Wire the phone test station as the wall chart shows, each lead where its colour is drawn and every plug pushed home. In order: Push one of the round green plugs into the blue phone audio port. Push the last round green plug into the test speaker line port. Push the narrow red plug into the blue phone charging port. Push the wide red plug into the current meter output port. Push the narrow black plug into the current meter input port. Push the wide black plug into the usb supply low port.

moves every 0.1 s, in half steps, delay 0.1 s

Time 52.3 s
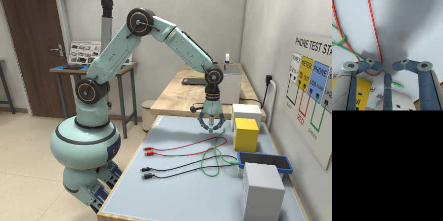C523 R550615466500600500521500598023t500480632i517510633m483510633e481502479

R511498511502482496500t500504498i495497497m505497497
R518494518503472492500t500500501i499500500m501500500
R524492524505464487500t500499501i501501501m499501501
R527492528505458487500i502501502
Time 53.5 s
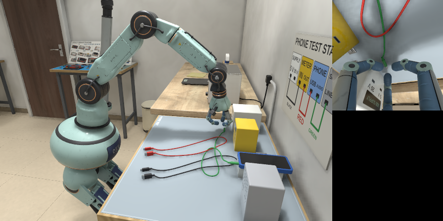C523 R565614479516598513452496588021t500482633i516509633m484509632e484504481

hold
hold
hold
R512510499
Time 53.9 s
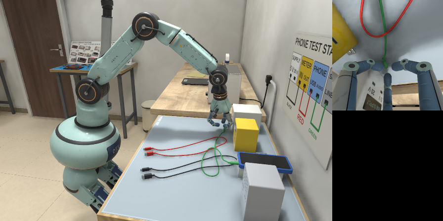C523 R566615479516598514452495588021t500482633i516509633m484509632e485506481

R522520496
R518526496
R508528497
R502520500
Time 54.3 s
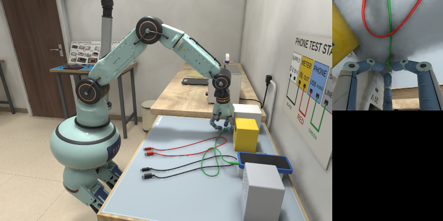C523 R569620478515598514452495588021t500482633i516509633m484509632e488509480

R500514500
R500508500
hold
Rm500500501
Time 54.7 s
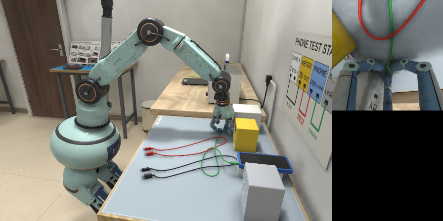C523 R569622478516598514452495588021t500482633i516509633m484509632e490511480

hold
Rt500505500i495497500m503498501
R500502498
R500502496t500505500m503498501
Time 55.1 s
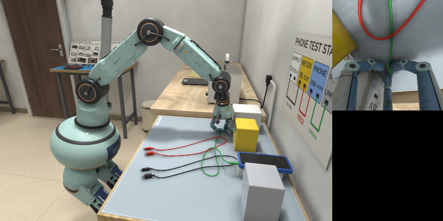C523 R569622478516598514452495588017t500484633i514508633m485509632e490511480

R499504494t500504500i495497500m503498501
Rt500504500i495497500m503498501
Rt500504500i495497500m503498501
Rt500505500i500500499m503498501
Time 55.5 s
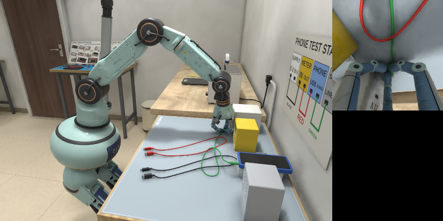C523 R569622477516598514452495588007t500489633i510506634m489507631e490511480

R500506498t500499500m503498501
Rt500499499m503498501
Rt500501499i497498498m499500501
Rt500505498i494497497m501499500
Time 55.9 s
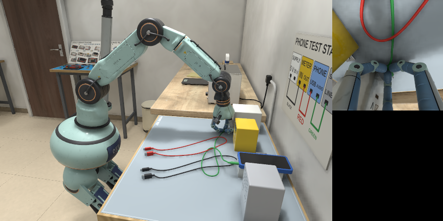C523 R569622477516598514452495588005t500489633i510506633m493504631e490511480

Rt500506497i493495495m502499498
Ri493495495
Rm502499500
Rm501499500
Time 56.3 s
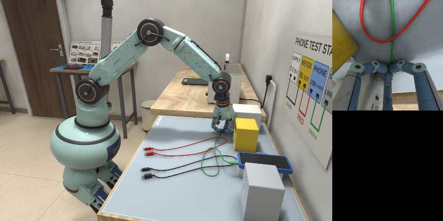C523 R569623477516598514452495588003t500491632i509507634m494504629e490511479

R500496502
R500492502
R500484500t500504498i494495496
R500478500i496496497m500500501
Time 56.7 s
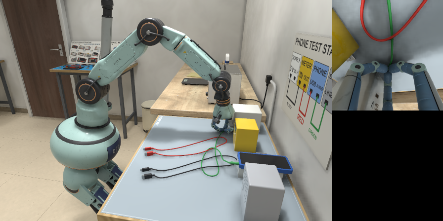C523 R569621477516598514452495588002t500491633i508506633m494504630e489510480

R500474500
R500474500
R500478500
R500486500
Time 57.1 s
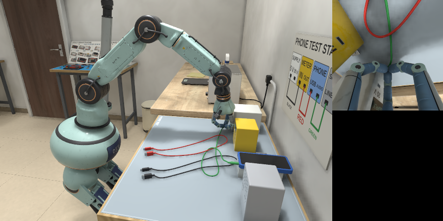C523 R569616477516598514452495588002t500492633i508506633m493504630e487508480

hold
hold
hold
R492498503500502502500
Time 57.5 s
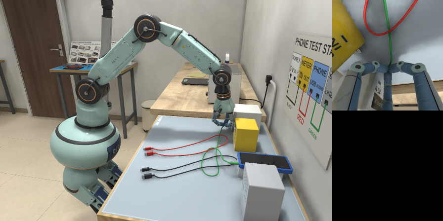C523 R569615477516598514452495588002t500492633i508506633m493504630e487507480

R485494508502506504500t500503498
R475492512503510508500t500504498
R467494515503512512500i496496497
R467502515503514514500
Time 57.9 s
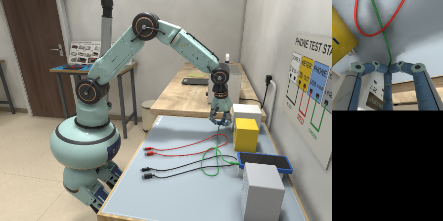C523 R565614479513598514457492590002t500492633i508506633m493504630e485506481

R473508513505514514500
R480514506505510510500
R486520497503506508500
R491524493
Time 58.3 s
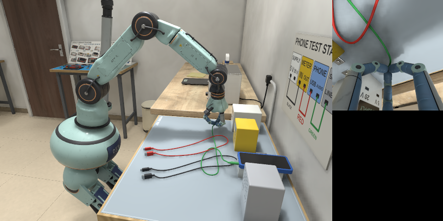C523 R559616481506598517466486593002t500492633i508506633m493504630e485505481

R497524490500502502500
R499522490
R499516494
R500514498
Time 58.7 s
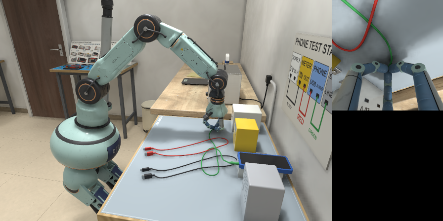C523 R558621479504598517468485593002t500492633i508506633m493504630e487507480

R500510500
Rt500500498i498498497m498501501
Rt500494499i504501498m493503502
R500500500t500490499i508503499m490505503
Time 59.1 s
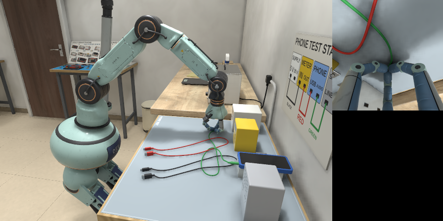C523 R558622479505598517468485593002t500491633i508506633m493504629e487508480

Rt500490500i509504500m490506503
Rt500494500i506503501
Rt500498500m495503502
hold
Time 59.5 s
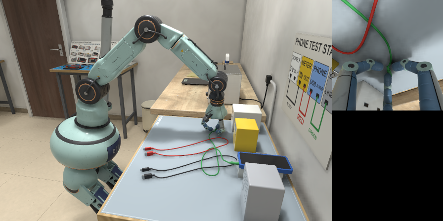C523 R558622479505598517468486593022t500481633i516510632m484509632e487508480

hold
hold
hold
R500500500
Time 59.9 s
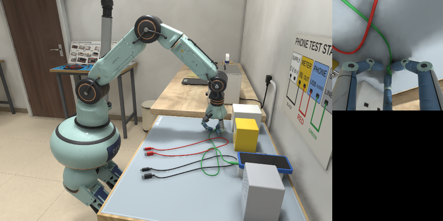C523 R558622479505598517467486593023t500481632i517510633m482510632e487508480

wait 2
Rm500500501
R500496500
R500492502500502500500
R502492502500514500500m501499500
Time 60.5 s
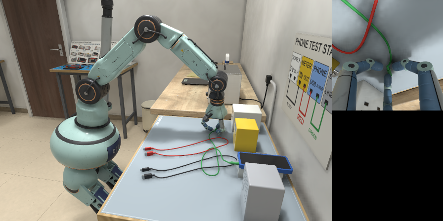C523 R558621479505598517468486594024t500481632i517510633m482510634e487508480

R502494502500524500500
R502500502500526500500m501499499
R502504504500524500500
R502506502500516500500
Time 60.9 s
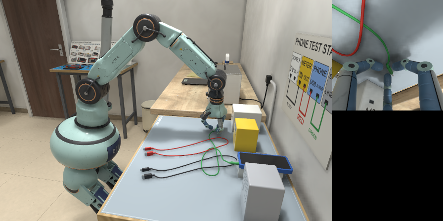C523 R559621479507598516483486598023t500481632i517510633m483510633e486507480

R500508500
R500508500
R500508500
hold
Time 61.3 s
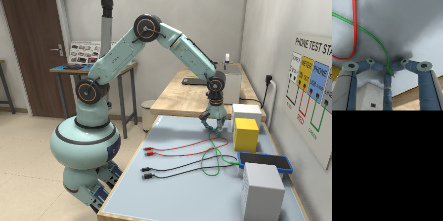C523 R559622480508598515488486598023t500481632i517510633m483509633e487507480

hold
hold
Rt500505500i496497500m505498500
R500502500500498500500
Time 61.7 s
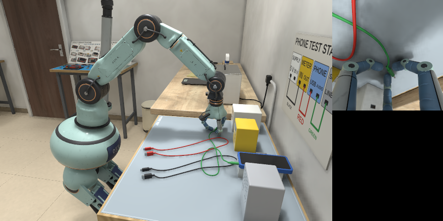C523 R559623480508598515488486598023t500481632i517510633m483509633e487507480

Ri496497500m505498500
Rt500504500i495498500m505497500
R500502502t500504500i495498500m504497500
Rt500504500i498499500m505497500
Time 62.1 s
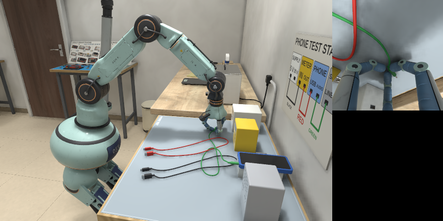C523 R559623480508598515487486598010t500487632i512507633m489506633e487508480

Rt500504500i500500499m506498499
Rt500504500m502500499
Rt500500499i495498497m503499497
Rt500500498i493497496m504498496
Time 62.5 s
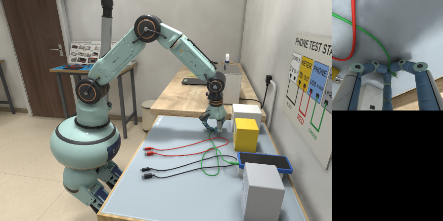C523 R559623480508598515487486598006t500492632i512507633m491504633e487508480

Rt500500499
Rt500502499i494497497m506499497
hold
hold
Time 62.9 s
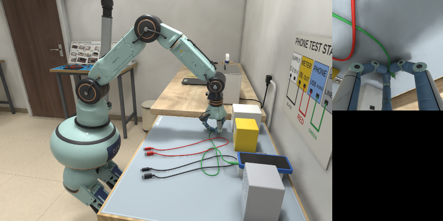C523 R559623480508598515487486598005t500491631i511506632m491502633e487508480

R502494500
R500490500
R500484500
R500478500
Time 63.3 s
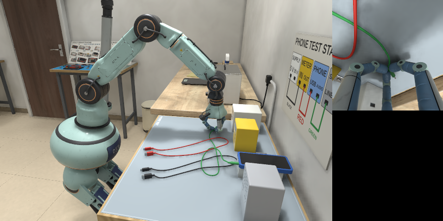C523 R559622480508598515487486598004t500491631i511506633m491502633e487507480

R500474500
R500474500
R500480500
R500488500
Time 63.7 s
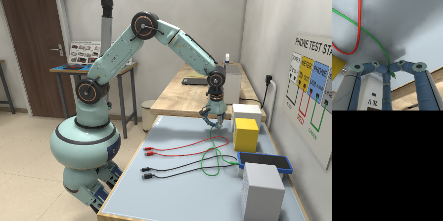C523 R559616480508598515487486598004t500491631i511506633m491502633e484505481

R500494500
hold
hold
R494488480500506498500i493497496m506499496
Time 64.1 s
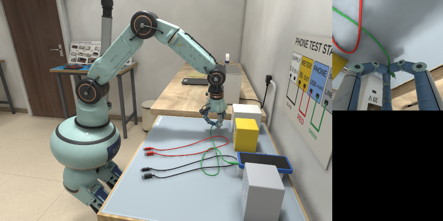C523 R559615480508598515487486598004t500491631i511506633m491502633e484504481

R490478457502514498500t500503498i491495495m508498495
R483468431504524496500t500504498i491495494m509498494
R480462414501530494500i491495494
R474464400501534494500i491495494
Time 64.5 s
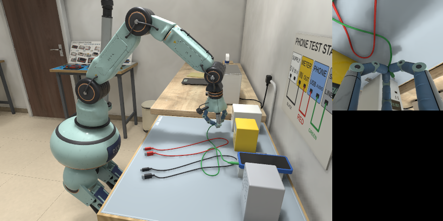C523 R557610469513598515500484599004t500492631i510506633m491501632e480501478

R474472394503536494500i490494494m510498494
R473480390503538492500i491494494m509498494
R473490390503538492500t500504497i490494493m510498494
R471496390503538494500t500505497i489494493m511498493
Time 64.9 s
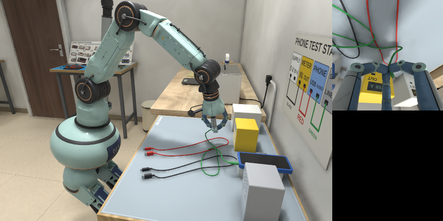C523 R551604445523597513526481595003t500492632i510506633m491501632e472497471

R473500390501538494500t500504497i491495493m509499494
R473500388501540492500
R471500388501540492500
R471500388501538492500
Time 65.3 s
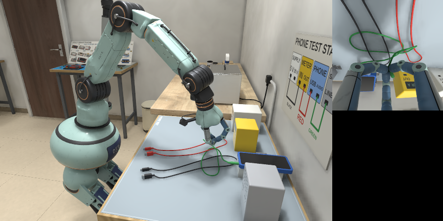C523 R545604421531595507552477582003t500492631i510506633m491501632e469497463

R473502392503538492500i491494494
R473508390503540492500
R473516390501538494500
R473526392501538494500
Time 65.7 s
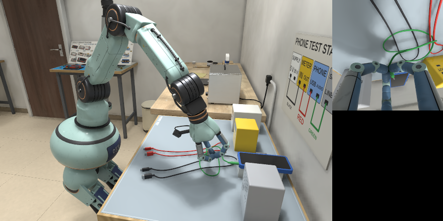C523 R539605397538593500572471563003t500492631i510506633m491501632e467501454

R476534402501534492500i490494493m510498494
R488536417501528494500t500505497i489493493m511498493
R502534436500522496500t500506496i488493491m512497492
R516528460500514498500t500505497i489493493m511498493
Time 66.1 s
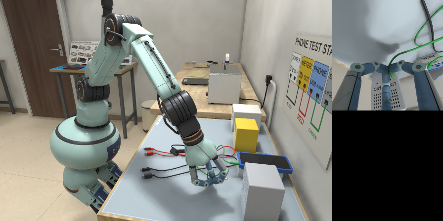C523 R536612376541591492583467545003t500492632i510506633m491501632e468508443

R523518484i490494493m510498494
R516510494t500504497m509499494
R506502499498500498500
hold
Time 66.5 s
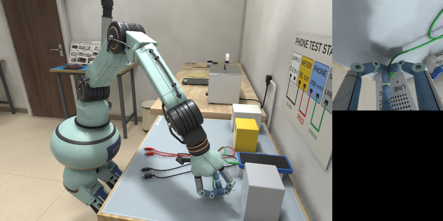C523 R539616372541591491585466541003t500492632i510506633m491501632e471514439

hold
R500500500
hold
R504500498498498500500
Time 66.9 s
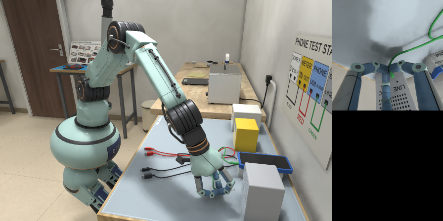C523 R539616372541591490584466541003t500492632i510506633m491501632e470514439

R508498497498494500500
R510498497496492500500
R510500497496492500500
R512500499496492500500
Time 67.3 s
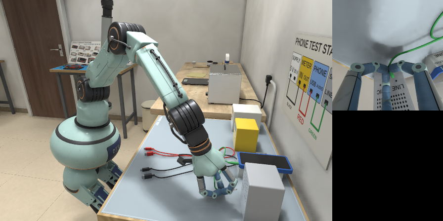C523 R541615372542590490583467546003t500492632i510506633m491501632e471514439

R510500497496492502500
R508500497498494502500
R506498497
R506498497
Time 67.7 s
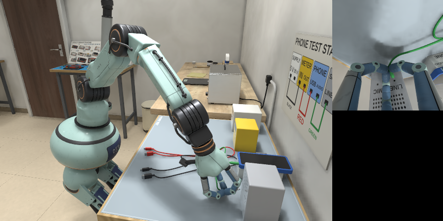C523 R543615371541591490581469551003t500492632i510506633m491501632e472516438

R504500500
R504502500
hold
R502500498
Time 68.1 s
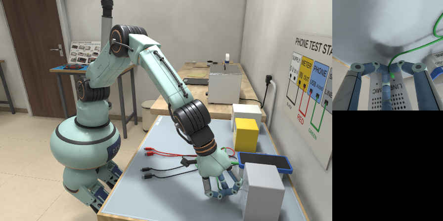C523 R544616371541591490581469550003t500492632i510506633m491501632e473516438

R504500498
hold
R504500500
hold
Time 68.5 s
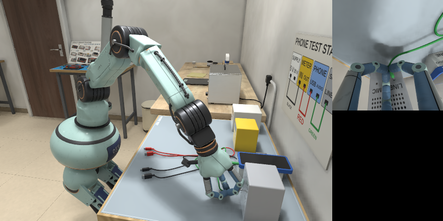C523 R544616371541591490581469550003t500492632i510506633m491501632e473517438

R502502500
R504502498
hold
R500500500t500505497m510499494
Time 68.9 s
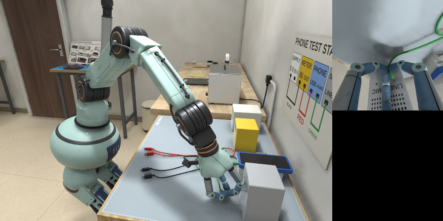C523 R545616371541591490581469550003t500492632i510506633m492500632e473517437

hold
hold
hold
hold
hold
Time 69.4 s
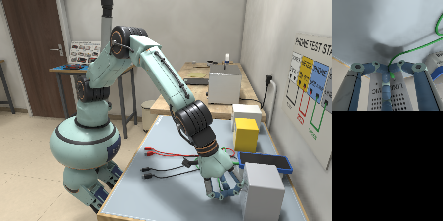C523 R545616371541591490581469550003t500492632i510506633m492500632e473517437

hold
R500498500
R502498500498498498500
R502496500498498496500
R502494500499500494500
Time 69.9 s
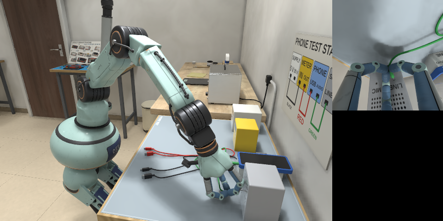C523 R545616371542590490580469551003t500492632i510506633m492500632e473517438

R502494500499500494500t500506496i489493492m511498493
R504492500499500494500i487492491m512498492
R504492500499500494500t500507495
R504490500497500494500
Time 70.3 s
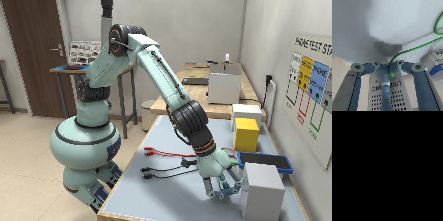C523 R545615371546588490579465551003t500492632i510505633m492500632e472516438

R506490497497500492500m513498491
R508490499497500490500
R508492499497500490500
R508494499497500490500
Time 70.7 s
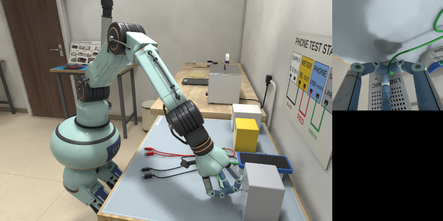C523 R545613371550586488577462552003t500492632i511505634m492499632e471515438

R508496499499500490500
R506498499499500488500
R506498497497500488500
R506498497497500490500
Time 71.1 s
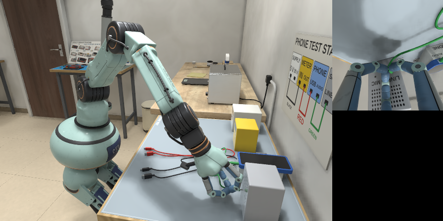C523 R546613371557581487574457552003t500492632i511505634m492499632e470514438

R508498499497500492500
hold
hold
R506498497t500508495i485493489
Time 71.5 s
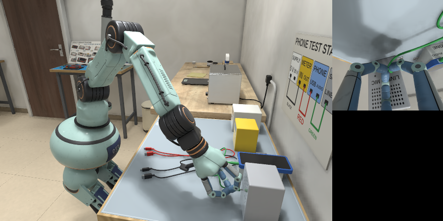C523 R546613371560579486572455553003t500492632i511504634m492499632e470513438

Rt500510494i483492487m516497489
R508496497t500510493i482492486m516497488
R510494499
R510494499
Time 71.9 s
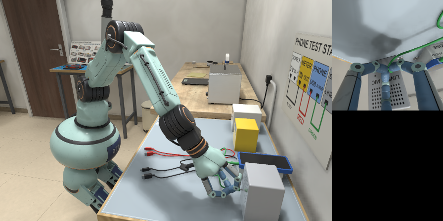C523 R546612371560579486572455553003t500492632i511504634m492499632e470513438

R512494497
R514496497
R514498499
R516500498
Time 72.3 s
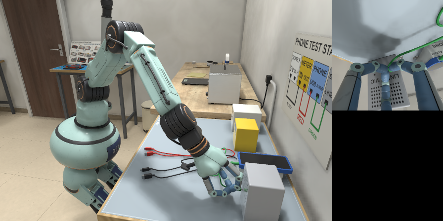C523 R547612371560579486572455553003t500492632i511504634m492499632e470513438

R518500496
R516500496
R516498496
R518500496
